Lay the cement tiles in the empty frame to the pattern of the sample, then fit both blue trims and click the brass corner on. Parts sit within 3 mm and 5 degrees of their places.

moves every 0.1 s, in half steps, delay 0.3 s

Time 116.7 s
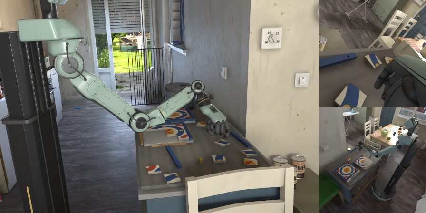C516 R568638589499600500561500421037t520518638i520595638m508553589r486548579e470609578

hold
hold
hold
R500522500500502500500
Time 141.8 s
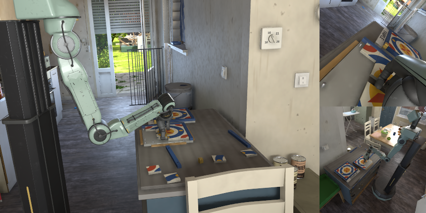C516 R497647615500600502491498600032t521521632i521590632m508554576r486551567e427614558

R497490499509500501500t498499503i499501503
R492492496520498502500t499497505i499503505m500499504r500499504
R494494500520496502500i499503504m500500507r500499506
R497496505515498501500t500499502m500500507r500497508
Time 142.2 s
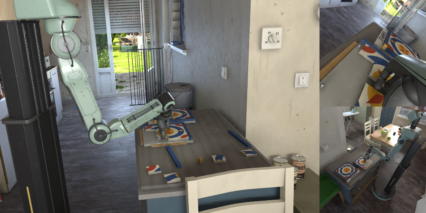C516 R497645615500600504491496600034t520520634i521591634m508554576r486551567e427614558

R499498515m500500507r500499507
R497500524t498501500m500499506r500500505
R497500528t500500499m500499504
R498500526
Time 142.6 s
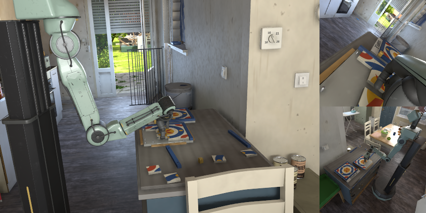C516 R496644616499599516490484598038t520517638i520595639m508554583r486548575e425615556

R500500519t501500499
R499500511t501500500
R499500504
hold
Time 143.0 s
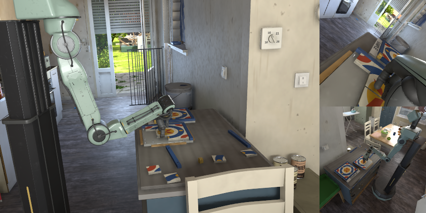C516 R495644622499599516490484598037t519517637i520595639m508553588r486549578e426614557

hold
R499488498t500501500
R502474493
R511468490494504500500
R525470486489510499500m500500501r500500501
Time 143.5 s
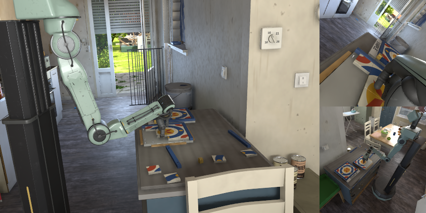C516 R495644623499599516490484598038t520517637i520595639m508553588r486549578e426614558

R546480475485518500500
R569494461485526500500m500500501
R588500448485534500500
R599500441485538500500
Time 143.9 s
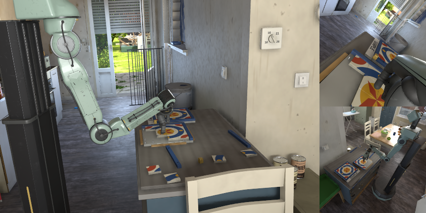C516 R498637620500599512493488599037t520518637i520595639m508553588r486549578e429614558

R602498440492540501500
R604498439497542499500
R604500437497542499500r500500501
R604500437497540499500
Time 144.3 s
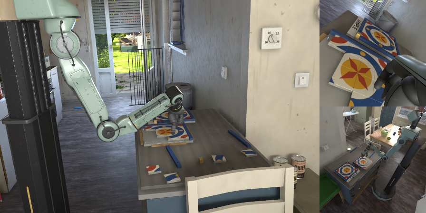C516 R516637609500600501517499599037t520518637i520595639m508553589r486549579e438611559

R604500437499540496500
R604500437499542496500
R604500439499542498500
R604498439499540498500
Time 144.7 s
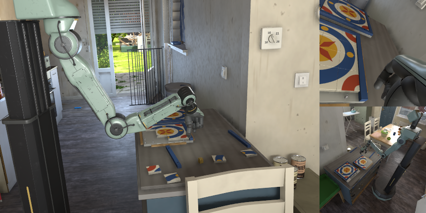C516 R539637596499600500546501589037t520518637i520595639m508553589r486549580e449606556

R604500437499540496500
R604500437499542496500
R604500437499542496500
R602500440499540496500
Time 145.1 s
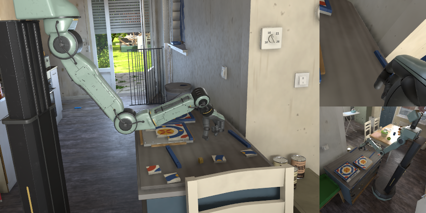C516 R561637582498600500571501570037t520518637i520595639m508553589r486549580e461600553

R592508445499536496500
R580516453499530496500
R555520470499522498500
R534516481499514498500
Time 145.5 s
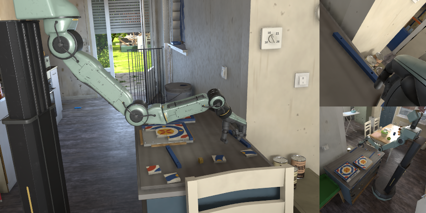C516 R584637568499600500589501545037t520518637i520595639m508553589r486549580e475589550

R516510491499508496500
R506504498
hold
hold
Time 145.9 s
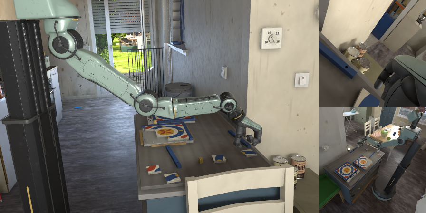C516 R597640560499600500596501529037t520518637i520595639m508553589r486549580e484579549

R500522500
R500540500499500498500
R500538500
R500526500t501501497i501499497
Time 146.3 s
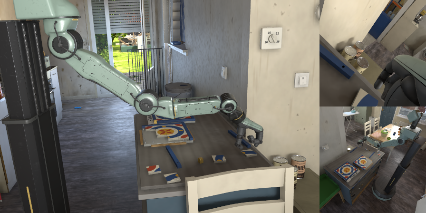C516 R598641560500600500596500528037t520518637i520595639m508553589r486549580e484579549

R500518500t502505491i502495491
R500516500t502508492i502492492
R500512500t501508497i501496498
R500506500t499501503i500498502r500500499
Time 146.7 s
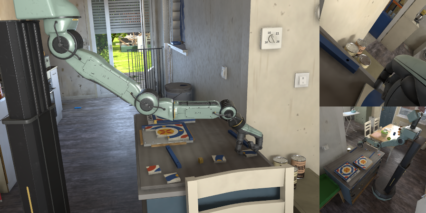C516 R598648560501600500596499528036t520518637i520594638m508553589r486549580e485579549

Rt499503503i500495502m500500497r500500496
Rt499505501i500493500m500500496
Rr500500496
Rt499507498i501493497m500500496r500500497
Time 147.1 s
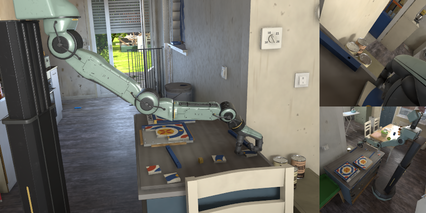C516 R598650560501600500596499528031t522522631i522592633m508553589r486549580e485578549

Rm500500496r500500497
Ri501493498m500500496r500501497
R499506498m500500496r500501497
R499490498
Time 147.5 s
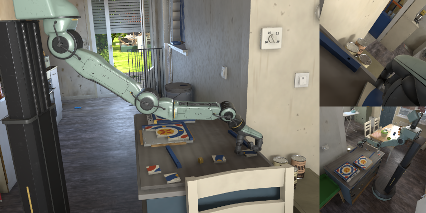C516 R598650560501600500596499528031t522522632i521591633m508553585r486549575e485578549

R497472499500498500500m500500497r500501497
R489456506500494500500t501507499m500501497r500501497
R475450514500492500500
R455456525501486502500m500501498r500501498
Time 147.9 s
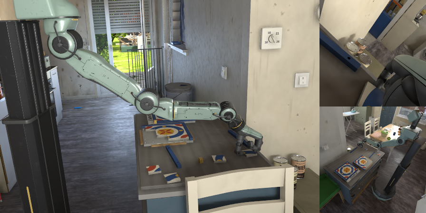C516 R598649560501600500596499528031t521522632i521591633m508553580r486550571e485578549

R441464534501480502500
R427476542501474502500
R408488555499468503500
R396498561499464503500
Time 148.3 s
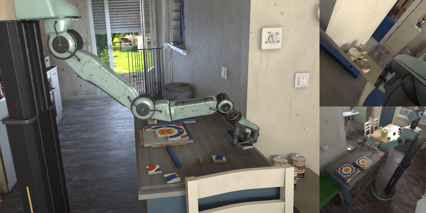C516 R592640563501600500594499534032t521522632i521591633m508554576r486551568e479585549

R392502562501464502500
R392502562501462504500
R392502562501462504500
R392502562501462504500
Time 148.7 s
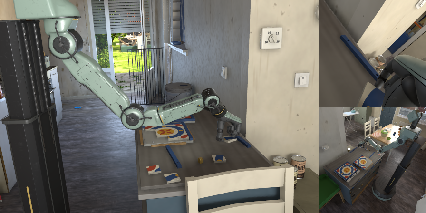C516 R574636574501600499584499554032t521522632i521591633m508554576r486552567e466596552

R392502562501462502500
R394500561501462502500
R392500562501462504500
R392500564501462504500
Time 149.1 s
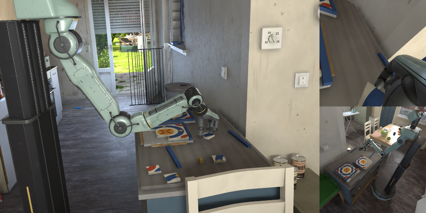C516 R550636587501600499566500575032t521522632i521591633m508554576r486552567e452605554

R394502563501462502500
R392502562501464502500
R392500562501464504500
R392500562501462504500
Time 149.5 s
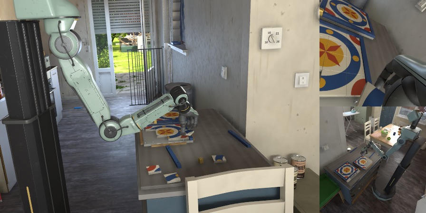C516 R527636601501600500543500590032t521522632i521591633m508554576r486552567e439611557

R394502561501462502500
R399506558501464502500
R408514553501468502500
R427518542501476504500
